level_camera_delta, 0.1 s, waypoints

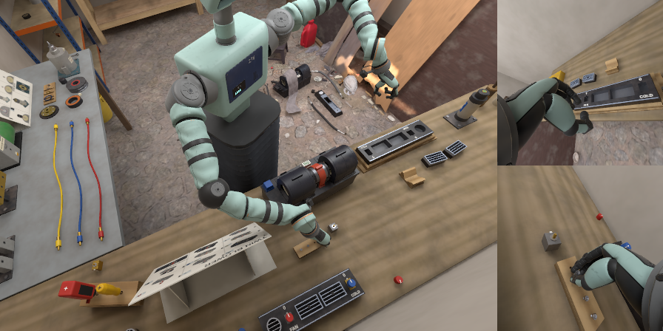R 182 958 279, -5 98 17, 82 14 -56, 1, tips 12 33 104, 20 47 105, 5 46 105. L 485 752 785, -1 100 0, -86 -1 51, 9, tips 14 -24 91, 15 -55 91, 5 -37 62. Base. Camera 992, -7 84 54, 100 8 0

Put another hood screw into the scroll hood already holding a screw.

R499502500499499499501t500500500i500499500m500500500 L500500500500500499501t500500500i500501500m500500500 B500500501
